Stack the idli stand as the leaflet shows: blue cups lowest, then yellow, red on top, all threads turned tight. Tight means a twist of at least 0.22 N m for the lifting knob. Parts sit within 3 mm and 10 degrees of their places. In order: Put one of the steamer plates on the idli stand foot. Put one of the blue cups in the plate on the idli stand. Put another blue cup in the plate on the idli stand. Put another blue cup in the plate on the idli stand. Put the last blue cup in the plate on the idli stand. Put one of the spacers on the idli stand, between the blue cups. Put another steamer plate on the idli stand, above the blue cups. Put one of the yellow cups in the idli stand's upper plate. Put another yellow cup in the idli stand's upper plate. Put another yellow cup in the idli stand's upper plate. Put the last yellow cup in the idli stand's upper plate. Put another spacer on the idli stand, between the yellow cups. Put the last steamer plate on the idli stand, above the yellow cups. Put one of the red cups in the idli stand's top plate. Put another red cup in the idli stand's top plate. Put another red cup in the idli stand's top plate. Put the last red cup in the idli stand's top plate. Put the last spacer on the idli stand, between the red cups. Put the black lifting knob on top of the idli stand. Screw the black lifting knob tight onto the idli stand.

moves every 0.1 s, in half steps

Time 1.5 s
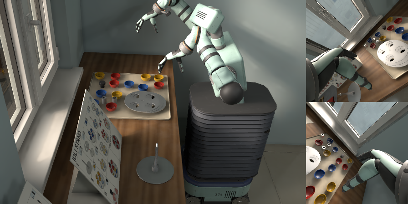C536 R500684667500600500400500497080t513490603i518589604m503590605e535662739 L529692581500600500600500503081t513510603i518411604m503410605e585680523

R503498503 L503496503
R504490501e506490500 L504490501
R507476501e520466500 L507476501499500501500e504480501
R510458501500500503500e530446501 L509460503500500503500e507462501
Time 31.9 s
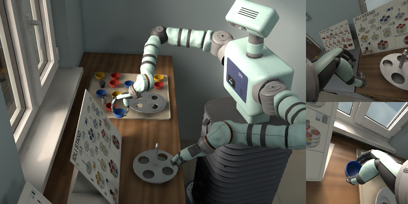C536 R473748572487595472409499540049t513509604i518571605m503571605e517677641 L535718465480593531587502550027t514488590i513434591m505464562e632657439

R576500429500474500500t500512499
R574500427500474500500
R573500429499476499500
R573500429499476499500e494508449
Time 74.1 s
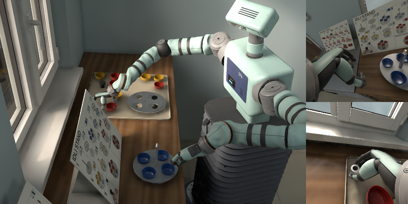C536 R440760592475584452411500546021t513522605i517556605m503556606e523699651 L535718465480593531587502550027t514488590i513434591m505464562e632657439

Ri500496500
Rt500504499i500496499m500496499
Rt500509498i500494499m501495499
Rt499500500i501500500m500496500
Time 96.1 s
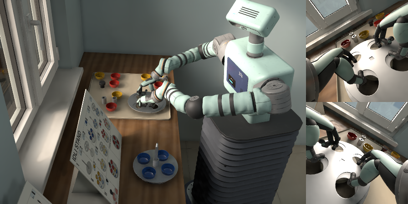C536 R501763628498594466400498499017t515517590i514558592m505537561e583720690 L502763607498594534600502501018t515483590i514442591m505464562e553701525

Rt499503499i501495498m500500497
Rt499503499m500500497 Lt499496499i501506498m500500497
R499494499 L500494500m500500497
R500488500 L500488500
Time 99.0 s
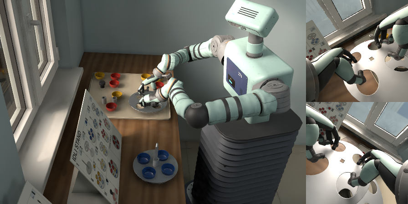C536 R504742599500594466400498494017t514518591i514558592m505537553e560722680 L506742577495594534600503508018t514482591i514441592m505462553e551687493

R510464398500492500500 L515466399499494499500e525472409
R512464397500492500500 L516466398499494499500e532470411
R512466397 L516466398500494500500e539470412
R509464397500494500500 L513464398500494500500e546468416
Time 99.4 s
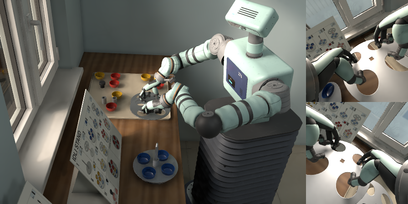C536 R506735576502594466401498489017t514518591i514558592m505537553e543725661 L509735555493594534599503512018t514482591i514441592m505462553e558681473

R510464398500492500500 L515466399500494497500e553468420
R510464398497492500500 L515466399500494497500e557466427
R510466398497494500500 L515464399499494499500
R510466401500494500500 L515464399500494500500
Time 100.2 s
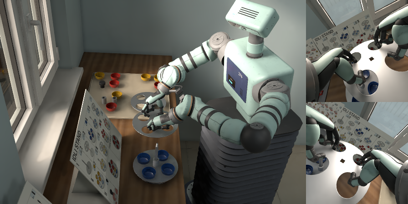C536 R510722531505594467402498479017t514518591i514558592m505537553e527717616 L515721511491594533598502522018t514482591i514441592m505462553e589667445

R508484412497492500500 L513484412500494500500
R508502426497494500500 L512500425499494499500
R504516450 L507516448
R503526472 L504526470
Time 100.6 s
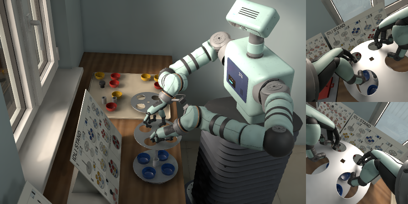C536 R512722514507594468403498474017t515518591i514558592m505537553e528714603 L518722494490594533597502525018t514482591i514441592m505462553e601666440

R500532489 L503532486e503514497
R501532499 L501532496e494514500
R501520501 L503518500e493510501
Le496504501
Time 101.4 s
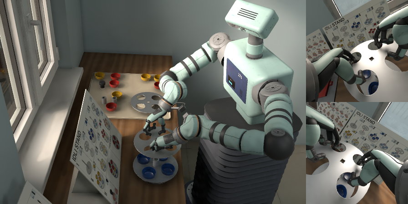C536 R512729512507594467403498474017t515518591i514558592m505537553e529717602 L518728492490594533597502526018t514482591i514441592m505462553e602668439

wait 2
R501496504
R501496507 L501496504
hold
R500496506 L501496504
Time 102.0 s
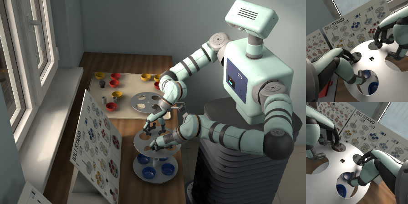C536 R512729513507594467403498474017t515518591i514558592m505537553e529717603 L518728492490594533597501526018t514482591i514441592m505462553e602668439

hold
hold
R501502501501500501500 L501504501503498503500
R501510501504500504500 L501512501504498504500
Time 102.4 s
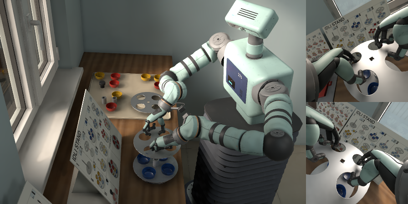C536 R512730513506594468403497474017t515518591i514558592m505537553e529717603 L518730492489593534596502526018t514482591i514441592m505462553e602669439

R501512501 L501514501
R501510501 L501514501
R501512504 L501512501
R501512504 L503510503
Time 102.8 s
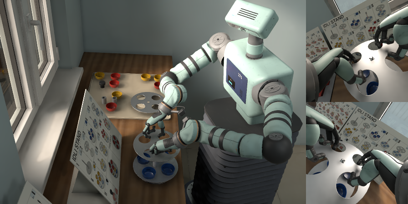C536 R512733513505595469403497474017t515518591i514558592m505537553e530719603 L517733492488593535596503526018t514482591i514441592m505462553e602672439

L501504501499500501500
hold
hold
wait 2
R501500504 L503500503
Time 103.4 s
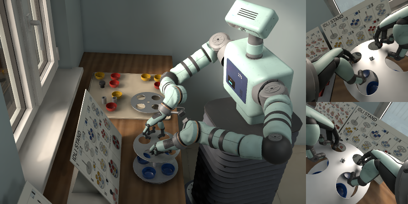C536 R512734513505595469403497474017t515518591i514558592m505537553e530719603 L517734492488593534596503526018t514482591i514441592m505462553e601672439

R503504503 L503504503
R503504503 L503504503
R503504503 L503504503
hold
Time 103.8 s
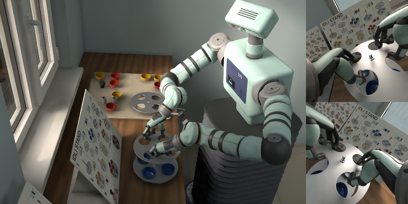C536 R512736513505595469403497474017t515518591i514558592m505537553e531720604 L518736492488593534596503526018t514482591i514441592m505462553e601673439

hold
hold
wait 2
R500510503500498500500 L501512501
R500528503 L501528501501500501500
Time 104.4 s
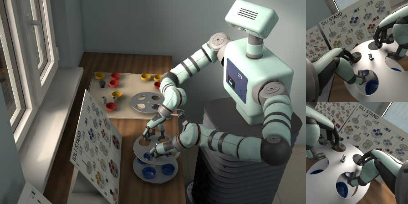C536 R512738513505595469404497474017t515518591i514558592m505537553e531720604 L518738492487593534596503526018t514482591i514441592m505462553e601674439

R500544503e510508510 L501542501
R500552503e511510511 L501552501
R501548504e510512510 L501550501
R503542503 L501542501
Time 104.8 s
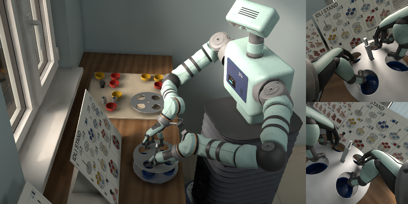C536 R512749513505595469404497473017t515518591i514558592m505537553e533723606 L517749492487593535596503526018t514482591i514441592m505462553e600681440

R501528504 L501526501
R501516504i500496499m500500499 L501514501t501498499i501505498
R503506503t500501500i500499500m500500499 L503506503t500499500i500502499
R503500503t500499500i500501500m500500501 L501500501t500501500i500499500
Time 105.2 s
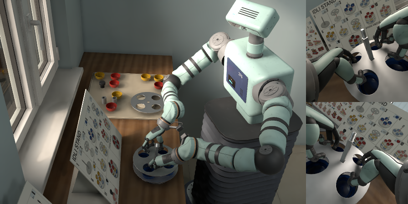C536 R512753513505595469404497473017t515518591i514559592m505537553e534725607 L518753492487593535596504526018t515482591i514441592m505462553e599685440

Rt500498500i500501500m500500501 Li500498500
Rt500497500i500502500 L501498501t500503500i500497500
Rt500497500i500503500 Lt499503500i499497500
Rt498495500i499507500m500499503 Lt499506500i499493500m500500501
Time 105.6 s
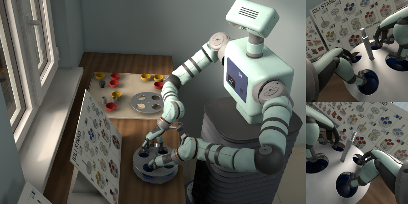C536 R512753513505595469404497474021t515515591i514561592m505537554e534725607 L517753492487593535596504526022t514485591i514438592m505462553e599685440

Rt498497500m500500505 Lt499504500m500501504
R501494501i499504499m500499506 L500494503i499496499m500500505
R500484503m500500505 L500484503i500499499m500500505
R500472503m500500504 L503472503m500500505
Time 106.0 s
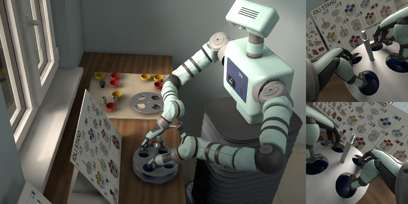C536 R511751513505595469404497473026t513512591i513566591m505536560e534724607 L517751492487593535596504526028t514488591i513433591m505463558e599684440

R501460501 L503460503m500501504
R504456501 L503458503m500501503
R503470503 L501472501t500499500
L501488504
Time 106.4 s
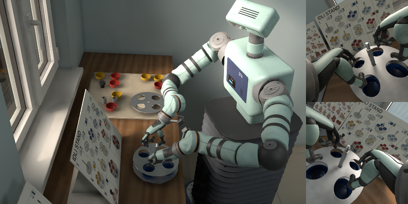C536 R512745513505595469404497474026t513512591i513566591m505537562e533723606 L518745492487593535596504526027t514488591i513434591m505464562e600680439

hold
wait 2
Rt500499503i500503505m500500504
Rt501493509i501510511m499501517
Rt501485513i502518513m498518536
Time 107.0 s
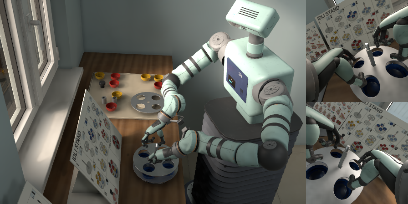C536 R512745513505595469404497473028t513512592i513568594m505537564e533723606 L517745492487593535596504526026t514487591i513434591m505464562e600680439

Rt500480510i503519508m498546539
Rt500483504i504512503m499546527
Rt499491500i503505500m500537510
Rt499496499i502501500m500519500
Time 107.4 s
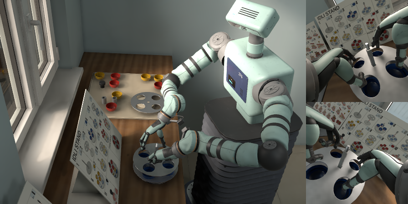C536 R512745513505595469404497474080t514491604i517589604m503581606e533723606 L517745492487593535596504526026t514487591i513434591m505464562e600680439

Rm500509499
R500494506501500501500t499502501i500498501m500498499 L503492500500498500500
R495482520504500501500t499508501i500492501m500491500 L510472487500494500500
R486472540506498503500t500510501i500490501m500495500e483486526 L520450474500490500500
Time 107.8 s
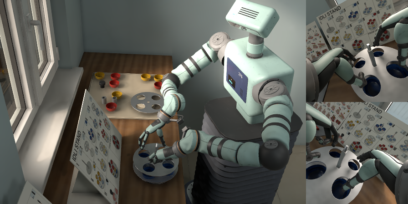C536 R511743514505595470404497473080t513491604i517586605m503585605e532722607 L518743491486593535596504528026t514487591i513434591m505464562e602678439

R475480568510496504500t500505501i500497501m500499500e478486551 L531434460500488500500
R468490589513496504500t500499501i501500500m500498500e482492569 L536422446499486499500
R464498599514498503500t500501500i500498500m500496500e487494576 L540420439499484499500
R463504601514498503500i500497499e491490578 L542420437500484500500
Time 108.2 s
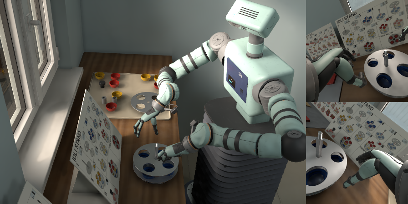C536 R504741532502598478404496471071t513497605i518581606m503581605e528720621 L526727479483593532592504539026t514487591i513434591m505464562e616665437

R461506599514496503500i500498499 L540422439500486500500
R463506598516496504500t500499500i500502500 L539426443500488500500
R463506598516496504500t500504501i500497501m500498500 L531442457500488500500
R461506599516496504500t500502500i500499500m500499500 L520460472499488499500
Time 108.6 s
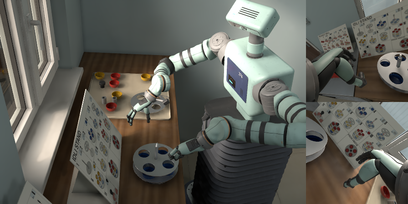C536 R495743553499599489406496467069t513498605i518580606m503579605e528718639 L534713467479593531588504548026t514487591i513434591m505464562e632656439

R461506599516496504500t500504500i500497500 L511478486
R463506598516498504500t500506500i500496500m500499500 L503492497500498500500
R463506598516498504500t500507500i500495500m500498500 L501498501
R463506598516496504500t500498500i500502500m500501500
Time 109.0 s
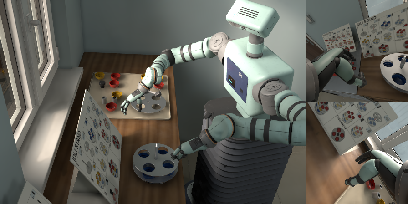C536 R485745575496600500407496464059t513504605i518575606m503577605e531713655 L535710465478593530586504551026t514487591i513434591m505464562e634655440

R466506598516496504500
R466506598514498506500
R463506598514498506500
R463506598516496504500
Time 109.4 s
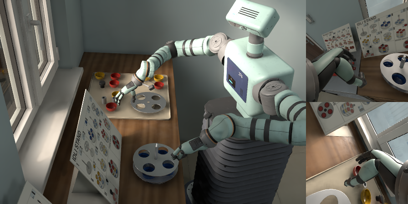C536 R478747594493599510408497462065t513501605i518578606m503578605e536707668 L535710465478593530586504551026t514487591i513434591m505464562e634655440

R463506598516496504500
R463506598516496504500
R464508596513498504500
R465510592510498504500
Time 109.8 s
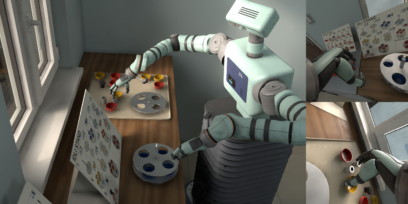C536 R467749618489597522409499459066t513500605i518579606m503579605e541702676 L535710465478593530586504551026t514487591i513434591m505464562e634655440

R475516574511498503500
R483518551511498503500
R492512526
R499502507
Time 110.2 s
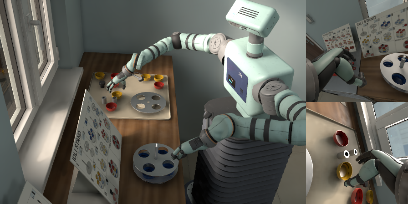C536 R463753630487595528410500457066t513500605i518579606m503579605e543700679 L535710465478593530586504551026t514487591i513434591m505464562e634655440

hold
hold
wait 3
R500498497
R501498496 L501498499
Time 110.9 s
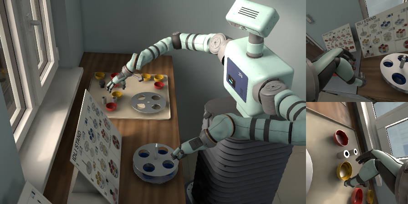C536 R462753630487595528410500457066t513500605i518579606m503579605e543701679 L535710465478593530586504551026t514487591i513434591m505464562e634655440

hold
L503496500
hold
R503500503e497496500
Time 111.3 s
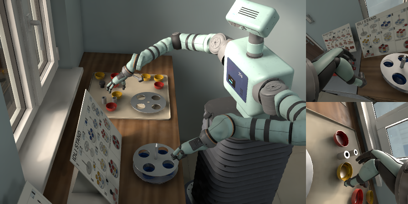C536 R462753630487595528410500457066t513500605i518579606m503579605e543701679 L535710465478593530586504551026t514487591i513434591m505464562e634655440

R503514503
R504528501
R504534501501498501500
R504528501i500499500m500497500
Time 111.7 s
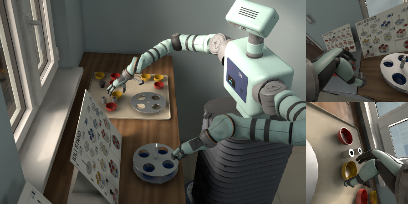C536 R463759630486595528410500457066t513500605i518579606m503579605e543703678 L535710465478593530586504551026t514487591i513434591m505464562e634655440

R503516500t500506500i500493500m500495500
R503506500t500509500i500490500
Ri500496500m500495500
Rt500502500i500497500m500495500
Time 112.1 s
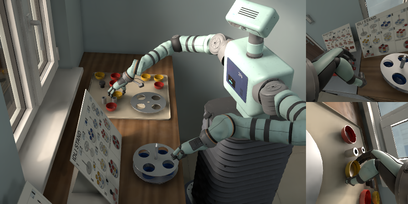C536 R463761630486595528410500456053t513507605i518571606m504574605e543704678 L535710465478593530586504551026t514487591i513434591m505464562e634655440

Rt500498500i500500499m500499500
Rt500503500i500496500m500499500
R501492501t500510499i500493499m500498499
R501490501t500513499i500491500m500496499
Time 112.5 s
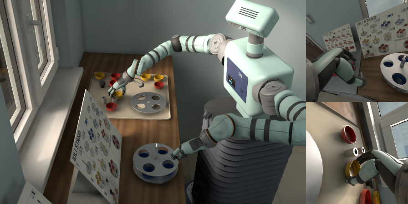C536 R463761630486595528410500456051t513507605i518570605m504572605e543704678 L535710465478593530586504551026t514487591i513434591m505464562e634655440

R503492500t501513499i500490499m500495499
Rt501513499i500489499m500494500
hold
Rt501514499
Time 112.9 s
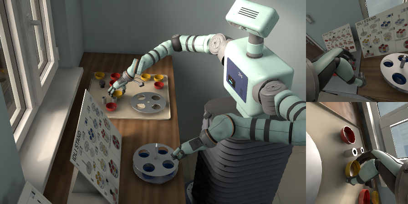C536 R463760630486595528410500456049t513508605i518569605m504570605e543704678 L535710465478593530586504551026t514487591i513434591m505464562e634655440

R501492499m500495499
R507474493
R515456484500496500500
R531452469500482500500
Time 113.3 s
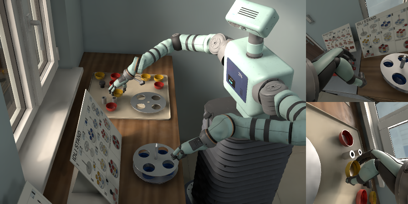C536 R465756628486595528411500455049t513507605i518569605m504570605e543702679 L535710465478593530586504551026t514487591i513434591m505464562e634655440

R543456453500468500500
R555464439499464499500
R562472429499464499500
R563478427500464500500
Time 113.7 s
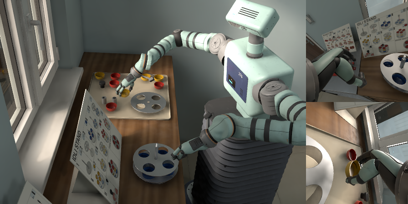C536 R474749618480595524422500437049t513507605i518569605m504570605e544698681 L535710465478593530586504551026t514487591i513434591m505464562e634655440

R563480427500462500500
R562482429499462499500
R563482430499462499500
R563482430499462499500
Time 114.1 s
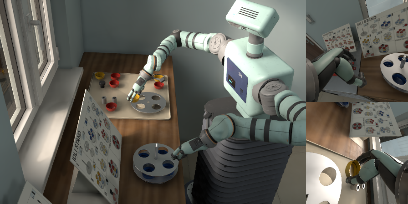C536 R489745600473595517446500416049t513507605i518569605m504570605e542698680 L535710465478593530586504551026t514487591i513434591m505464562e634655440

R562480429500462500500
R562482429501462499500
R560480430500462497500
R560480430499462499500
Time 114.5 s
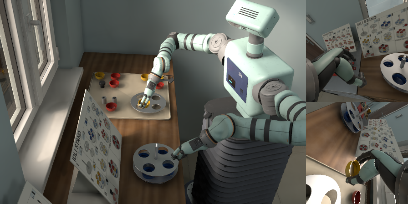C536 R501742586470595511468501405049t513507605i518569605m504570605e538699674 L535710465478593530586504551026t514487591i513434591m505464562e634655440

R562480429499462499500
R557480427499462499500
R550480426500462500500
R543480425500462500500
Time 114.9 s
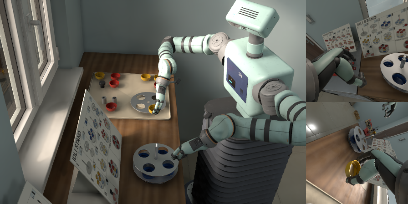C536 R515737568468595501500501400049t513507605i518569605m504570605e530701664 L535710465478593530586504551026t514487591i513434591m505464562e634655440

R536480423499462499500
R530478421499462499500
R525476418499462499500
R518476416500464500500
